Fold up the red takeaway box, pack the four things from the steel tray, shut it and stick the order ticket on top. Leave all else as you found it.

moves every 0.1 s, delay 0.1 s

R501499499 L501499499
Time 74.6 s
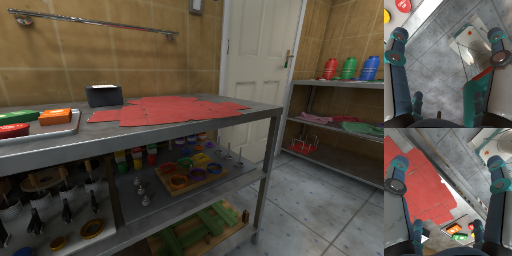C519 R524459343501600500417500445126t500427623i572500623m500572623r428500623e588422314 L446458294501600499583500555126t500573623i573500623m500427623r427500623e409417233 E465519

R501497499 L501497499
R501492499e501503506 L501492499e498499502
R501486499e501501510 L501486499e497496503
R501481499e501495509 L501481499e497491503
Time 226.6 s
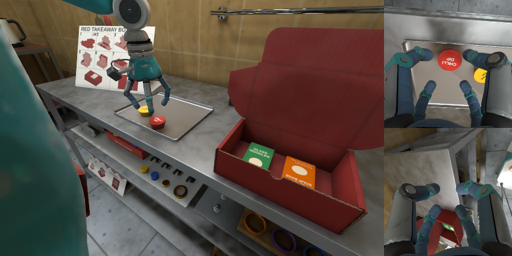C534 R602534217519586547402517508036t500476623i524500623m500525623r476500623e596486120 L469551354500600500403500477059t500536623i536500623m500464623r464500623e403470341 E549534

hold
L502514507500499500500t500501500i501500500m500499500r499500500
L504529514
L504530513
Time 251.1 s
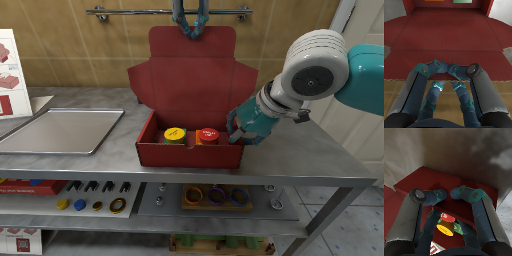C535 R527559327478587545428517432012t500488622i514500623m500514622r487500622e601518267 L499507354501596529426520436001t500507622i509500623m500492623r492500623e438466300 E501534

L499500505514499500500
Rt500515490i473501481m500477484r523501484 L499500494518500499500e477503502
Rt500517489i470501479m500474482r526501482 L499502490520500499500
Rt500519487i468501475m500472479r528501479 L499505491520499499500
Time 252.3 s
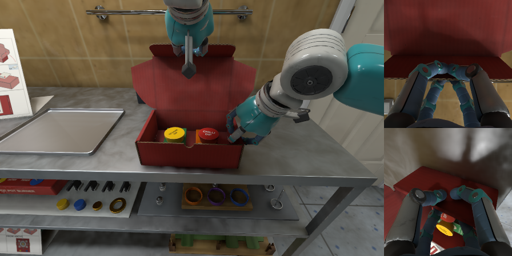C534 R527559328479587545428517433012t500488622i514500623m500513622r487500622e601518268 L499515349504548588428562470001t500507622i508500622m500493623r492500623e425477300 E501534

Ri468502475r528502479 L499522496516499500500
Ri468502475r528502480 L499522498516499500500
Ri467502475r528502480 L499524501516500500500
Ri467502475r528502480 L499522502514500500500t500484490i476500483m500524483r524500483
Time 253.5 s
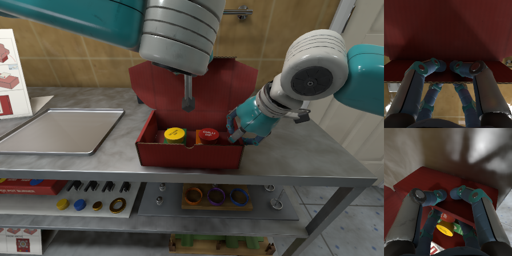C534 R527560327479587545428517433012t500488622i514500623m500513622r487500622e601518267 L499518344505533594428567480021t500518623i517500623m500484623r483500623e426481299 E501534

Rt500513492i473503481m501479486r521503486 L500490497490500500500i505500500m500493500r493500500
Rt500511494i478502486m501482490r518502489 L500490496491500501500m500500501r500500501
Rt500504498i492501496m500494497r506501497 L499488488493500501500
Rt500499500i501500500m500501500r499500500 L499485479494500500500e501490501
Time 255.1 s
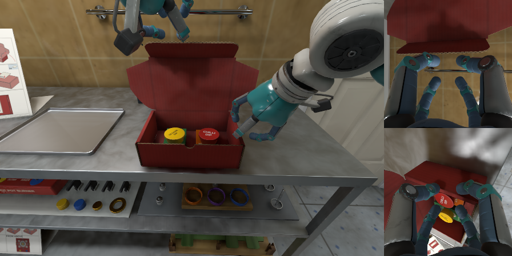C534 R530547321477587544427515433036t500475623i525500623m500525623r475500623e607515267 L487500331528556578419557488036t500525623i524500623m500475623r475500623e397466294 E501534

R513474515488498515500 L470496520497526502500
R514467519487498517500 L469500523497527503500e457481468
R515464519487498517500 L470503523498527502500e471473473
R513467516489498515500 L473503520499522501500e484478482
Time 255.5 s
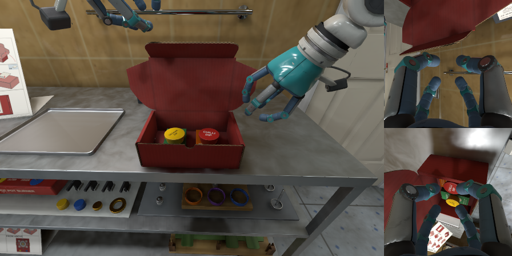C534 R535535327457586529429488431036t500475623i525500623m500525623r475500623e612508268 L474500339553561559418554518036t500525623i524500623m500475623r475500623e377458281 E501534

R511473514492498512500 L477502516499517501500
R511477513493498510500 L480504513499515501500
R512479515494498509500 L480506512499516502500e495520499
R513483517494499509500 L478511511498519502500e496536502
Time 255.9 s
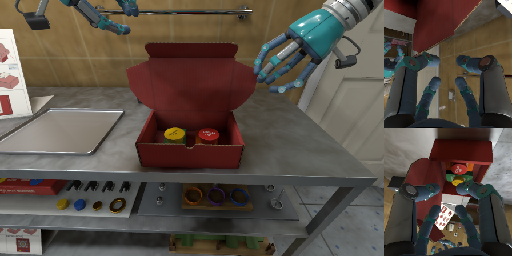C534 R540524334441579517435466432036t500475623i525500623m500525623r475500623e612504270 L464502347565563542424554537036t500525623i524500623m500475623r475500623e374458278 E501534

R513487520494499508500 L477515511498521502500
R515493523494498508500 L479522511498524502500
R515499525494498508500 L482528512498526502500
R510505523495498507500 L486532513498525502500
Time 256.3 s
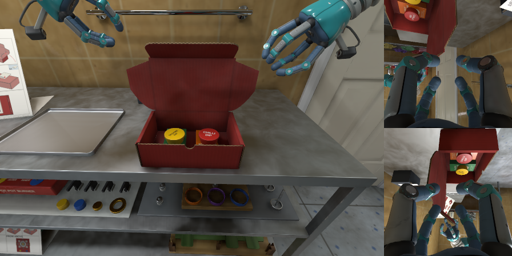C534 R547520343431572509442452434036t500475623i525500623m500525623r475500623e608501275 L455511351574566516439554558036t500525623i524500623m500475623r475500623e379474283 E501534

R503508518496497505500 L490533512498523502500
R500506510497498503500 L494524507499516501500
hold
R500498499
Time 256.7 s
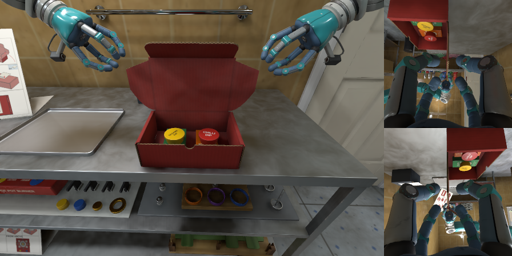C535 R548523350426567502448444435036t500475623i525500623m500525623r475500623e603500279 L452523355574566492458556572036t500525623i524500623m500475623r475500623e390481290 E501534

hold
hold
hold
R493505500501499500500 L506505499500501500500
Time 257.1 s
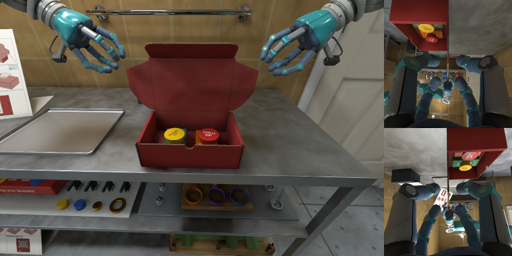C535 R548523350426567502447445435036t500475623i525500623m500525623r475500623e603500279 L451523355574567493457555572036t500525623i524500623m500475623r475500623e390480290 E501534

R487510501501498501500 L512510498
R484513502500497501500 L515513499499502500500
R484513502500497500500 L515513499
R484512502500498500500 L515513498500502500500e510503504
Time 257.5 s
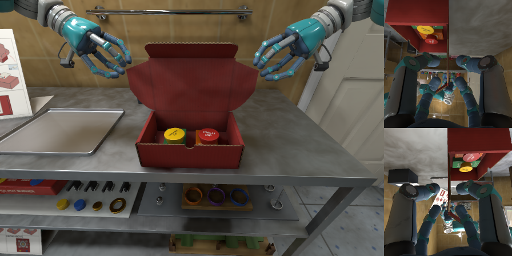C535 R543528351425567500450444433036t500475623i525500623m500525623r475500623e597501281 L457528355574567490459556572036t500525623i524500623m500475623r475500623e395484291 E501534

R485511501500498500500t500504500i496500500m500497500r503500500 L513512498t500496500i497500500m500504500r504500500e509503504
R490506500t500505500m500496500r504500500 L508506499t500495500i496500500m500505500r505500500e506504503
Rt500505500i495500500m500496500 L503501499i496500500m500505500r505500500
Rt500505500i495500500m500496500r504500500 Lt500495500i496500500m500505500r505500500
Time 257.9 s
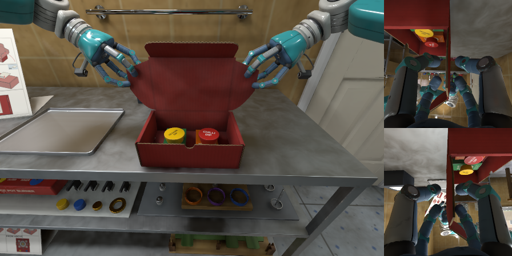C535 R538532352425567498452444432030t500479623i522500623m500523623r478500623e594502282 L461532354574567490460556573029t500521623i522500623m500478623r478500623e397484292 E501534

Rt500505500i495500500m500496500r504500500 Lt500495500i496500500m500505500r505500500
Rt500505500i495500500m500496500r504500500 Lt500495500i496500500m500505500r505500500
Rt500505500i495500500m500496500r504500500 Lt500495500i496500500m500506500r505500500
Rt500505500i495500500m500495500r504500500 Lt500495500i496500500m500506500r506500500
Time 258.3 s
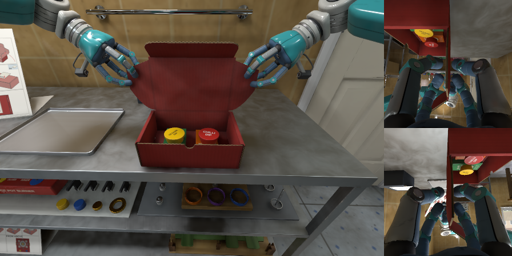C535 R538532351426567498452444432020t500485623i517500623m500518623r482500623e594502282 L461532354574567490460556573018t500515623i518500623m500484623r484500623e397484292 E501534

Rt500505500i499500500m500495500r504500500 Lt500495500i495500500m500506500r506500500
Rt500505500m500495500r504500500 Lt500495500i495500500m500506500r506500500
Rt500505500m500495500r505500500 Lt500495500i495500500m500506499r506500499
Rt500505500m500499500r505500500 Lt500495500i495500500r506500499
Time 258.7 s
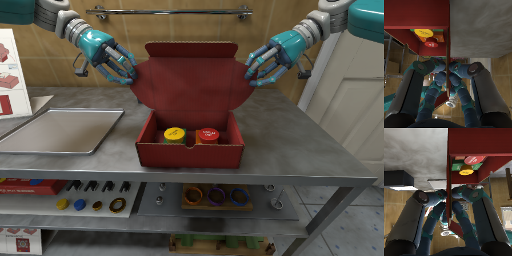C534 R538532351426567498452444432010t500491623i515500624m500514623r486500623e594502282 L461532354574567490460556573007t500510623i513500623m500489624r490500624e397484293 E501534

Rt500505500m500501500r505500500 Lt500500499i495500500m500501499r501500499
Rt500501500r505500500 Lt500496498i495500498m500507497r506500497
Rt500500499r505500500 Lt500490494i487500492m500516491r515500491
Rr506500500 Lt500484490i480500486m500523485r522500485
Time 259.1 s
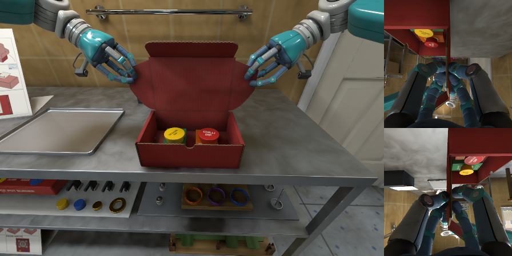C535 R538532351426567498452444432008t500494624i516500624m500515624r490500624e594502282 L461532354574567490460556573005t500509623i510500624m500491624r491500624e397484293 E501534

Rt500502499i498500499m500498499r504500499 Lt500484490i479500485m500524484r523500484
Rt500509496i490500495m500489495r510500493 Li480500486
Rt500514492i482500490m500481489r518500487 Li481500487m500522485r522500485
Rt500515490i481500489m500480488r520500485
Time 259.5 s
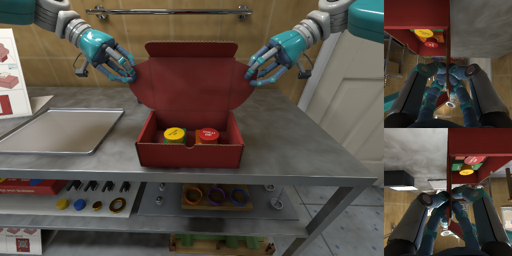C535 R538532351426567498452444432004t500494623i513500622m500512623r493500623e594502282 L461532354574567490460556573001t500507623i508500622m500492623r492500623e397484292 E501534

R501498499501501500500i484500491r519500487 L500498498500499500500
R500498495501509500500t500512493i489500494m500487493r515500490 L500498495501492501500
R499498490501517500500 L500498490502483501500
R498498487502520500500t500513492i488500493m500486492r516500489 L501498486502479500500
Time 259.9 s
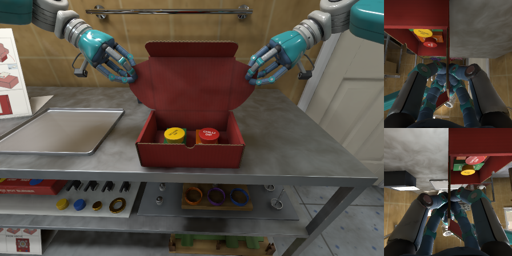C535 R537532350426567506445445437002t500495623i511500621m500510622r493500623e599506277 L461532353574567497453555570001t500507623i508500622m500492623r493500623e389484288 E501534

R498499487502521500500i488500494 L501498487502479500500
R497499488502521500500t500515491i487500493m500484491r518500488 L502498488501479500500
R497499488501521500500t500517489i485500491m500482489r520500486 L503498488501479499500e482478489
R496499489500519500500i484500491m500481488r521500485 L504498489501480499500e489475494
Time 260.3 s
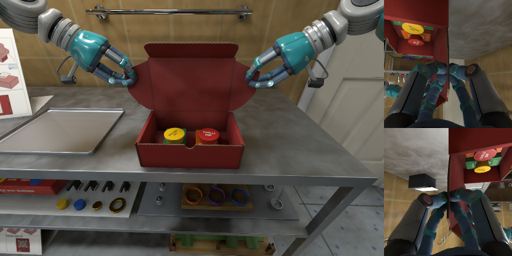C535 R537532346432567531428448455003t500494623i510500621m500510622r493500623e607513267 L461532349570568522433553552002t500507623i508500622m500492623r493500623e378478282 E501534

R495499492500517500500 L505498491500482500500e496472499
R494499493500516501500t500518488i485499491m499481488 L505498493499483499500e502475503
R494499494500515501500 L505498493499485499500e501490501
R494499494500515500500 L506498492500486499500e498508498
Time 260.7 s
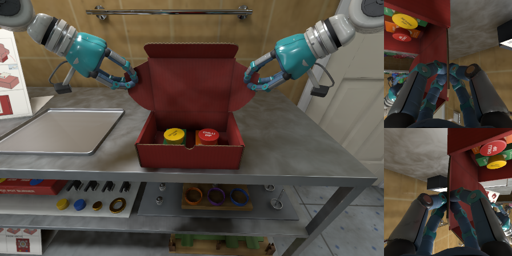C534 R535532343442567547419448475002t500494623i510500621m500510622r494500622e608517263 L463533346562568540422552533001t500507623i508500622m500492623r493500623e377469282 E501534

R493499494499516500500 L506499493500484499500e497525496
R492499494499518500500i485499491m499482488 L507499494500481500500e500533497
R491499494500520500500i485499491m499482489 L508499494500479500500i482500488m499522485
R490500494500521501500i485499491m499482489 L509499495500478499500m499522485
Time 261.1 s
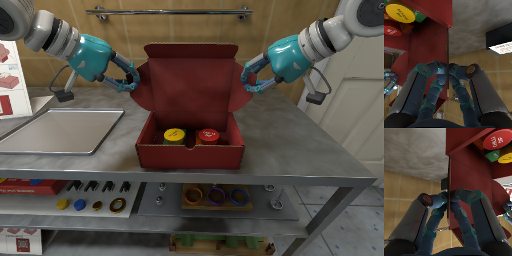C534 R533532341457567560415448496002t500494623i510500621m500510622r494500622e604522262 L465532343550567554416552513001t500507623i508500622m500492623r493500623e377480281 E501534

R490500495500522501500i485499491m499482489 L510499496500477499500m499522485
R490499495500522500500i485499491m498482489 L510499496500477499500m499522485
R490500496500521500500i486499492m498482489 L509499496500478499500m498522485
R489500497500521500500i486498492m498482489 L509499497500478500500m498522485
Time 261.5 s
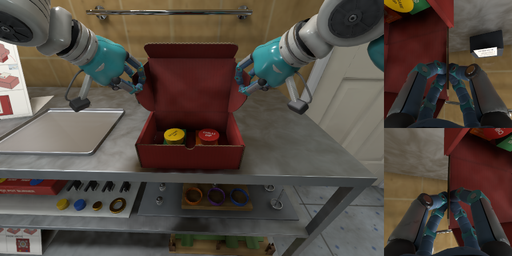C534 R530532340478566571418447524002t500494623i510500621m500510622r494500622e592528263 L468532341530567568416553485001t500507623i508500622m500492623r493500623e384490284 E501534

R489500497500521500500t499519487i486498492m498482489 L510499497500477500500m498522485e532516515
R488500498500521500500t499519487i486498492m498482489 L511499498500477500500i482501488m498522485e534513515
R489502497503518500500t499519487i486498492m498482489 L509501497503480499500t499485490i482501488m498522485e531513511
R492505493507513500500t499519487i486498492m498482489 L506504493507485499500t499485490i482501488m498522485r521501486e523516505
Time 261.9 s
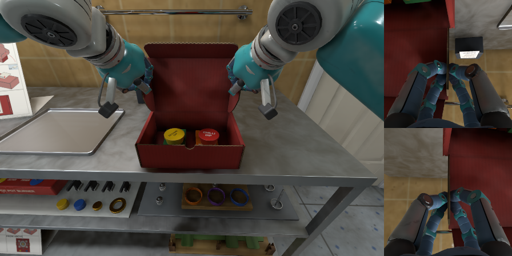C534 R526532339500565576430446547002t500495623i510500621m500510622r494500622e579530265 L472532340507566575425554461001t500507623i508500622m500492623r493500623e398495290 E501534

R496508488512507500500t499519487i486498492m498483489 L503507488511491500500t499485490i482501488m498522484
R499512485517502499500t499519487i486498492m498483489 L500511486516497500500t499485490i482501488m498522484
R500514484520499498500t499519487i486498492m498483489 L498513484520500500500t499485490i482501488m498522484
R500516485520498498500t499519487i486498492m498483489 L497515484521501500500m498522485r521501486
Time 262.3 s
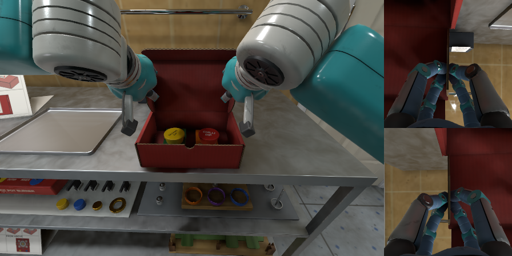C534 R525534334508547588434437540002t500495623i510500621m500510622r494500622e582536257 L473535335501549587430563465001t500507623i508500622m500492623r493500623e400504287 E501534

R501518487520498498500t499519487i486498492m497483489 L497517487521502500500t499485490i482501488m498522484
R502520488520497497500t499519487i486497492m497483489 L497519488521503501500i483501489m498522485r521501486e500519488
R501516491515497497500t499519487i487497492m497483489 L497515491516502501500i483501489m498522485r521501486
R500509496507498498500t499519486i487497492m497483489 Li482501489m498522485r521501486
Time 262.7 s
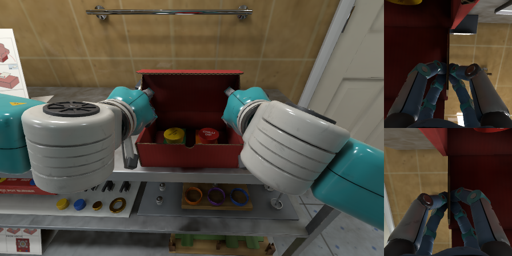C534 R525541328505519598430430517002t500495623i510500621m500510622r494500622e588540247 L472541330505519598429570489001t500507623i508500622m500492623r493500623e400512283 E501534

Rt499519486i487497492m497483489 L499502500502500500500i482501489m498522485r521501486
Rt499519486i487497492m497483489 Li483501489m497522485r521501486
Rt499519486i487497492m497483489 Lt499485490i483501488m497523484
Rt499519486i487497492m497483489 Lt499486491i484501489m498521486r519501487
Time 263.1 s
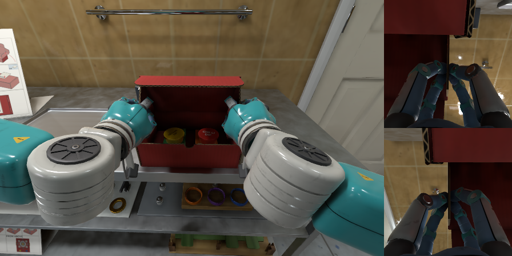C534 R525541328504515599430430514002t500495623i510500621m500510622r494500622e588540246 L472542329505515599429570493002t500507623i508500622m500492623r493500623e400512282 E501534

Rt499519486i487497492m497483489 Lt500494497i492500496m499510495r509500495
Rt499519486i487497493m497483489 Lt500501500i500500501m500499500r499500500
Rt499519486i487497493m497483489 L500499501t500502500i502500500m500498500r498500500
Rt499520486i487497493m497483489 Lt500503500i503500500m500497500r498500500
Rt499520486i487497493m497483489 Lt500503499i504500499m500497499r497500499
Rt499520486i487496493m497483489 Lt500508500i509500500m500492500r492500500
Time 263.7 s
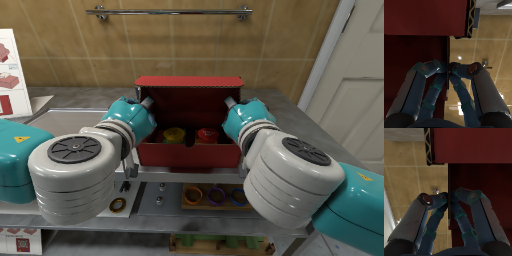C534 R525541328504515599430430514002t500495623i510500621m500510622r494500622e588540246 L472542329505516599429570492009t500511623i511500622m500489623r490500623e400512282 E501534

Rt499520486i488496493m497483489 Lt500509500i507500501m500492500r491500500
Rt499520486i488496493m497483489 Lt500508500i504500501m500494500r491500500
Rt499520486i488496493m497483489 Lt500503500m500498500r496500500
Rt499520486i488496493m497483489 L500499499t500499500r500500501
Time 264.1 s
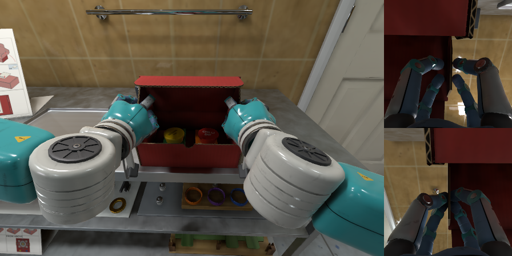C534 R525541328504515599430430514002t500495623i510500621m500510622r494500622e588540246 L472542329505516599429570492024t500520623i517500623m500482623r481500623e400512282 E501534

Rt499520486i488496494m496483490 L499495487499500500500
Rt499520486i488496494m496483490 L498491469498500500500t500502500i504500500m500497500r498500500
Rt499520486i488496494m496483490 L494496465493500499500t500511500i512500500m500488500r489500499e493504493
Rt499520486i488496494m496483490 L489505472487500496500t500519500i520500500m500480500r481500499e486501492
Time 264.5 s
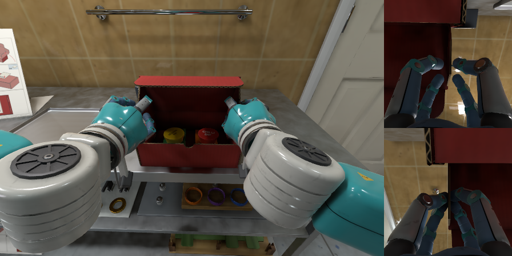C534 R525542328504515599430430514002t500495623i510500621m500510622r494500622e588540246 L470541319505521598430570489029t500522623i521500623m500479623r479500623e398514280 E501534

Rt499520485i488496493m496483489 L484507480482500494500t500525500i526500500m500474500r475500500e479496491
Rt499520486i489496494m496483490 L482504485479500494500r480500500e475491491
Rt499520486i489496494m496483490 L482494496477498495500e476480498
Rt499520485i489496494m496483490 L483481510477497497500r494500500
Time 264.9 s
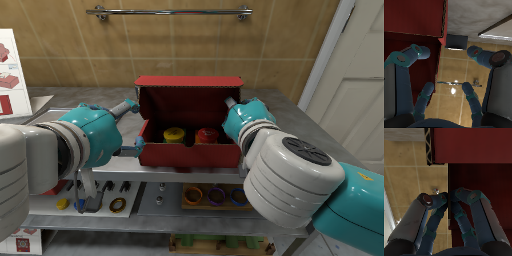C534 R525542328504515599430430514002t500495623i510500621m500510622r494500622e588540246 L463543313507549587435568466077t500546623i544500623m500456623r456500623e388509278 E501534

Rt499520485i489496494m496483490 L483472519477496499500
Rt499520485i489496494m496483490 L483470522476496499500
Rt499520485i489496494m496483490 L490468520476498498500
Rt499520485i489496494m496484489 L500467516478499496500
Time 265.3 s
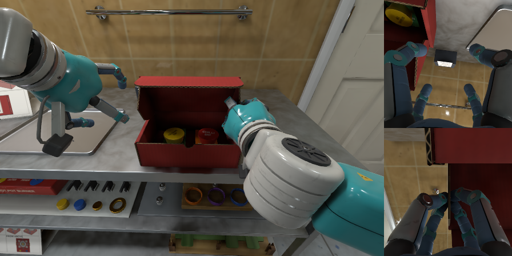C534 R525542328504515599430430514002t500495623i510500621m500510622r494500622e588540246 L457531322504576565439553441079t500547623i546500623m500454623r453500623e382493282 E501534

Rt499520485i489495494m496484490 L514465509479501493500
Rt499520485i489495494m496484490 L527464503479503490500
Rt499520485i489495494m496484490 L534465500480504489500e523481519
Rt499520485i489495494m496484490 L536469501480504490500
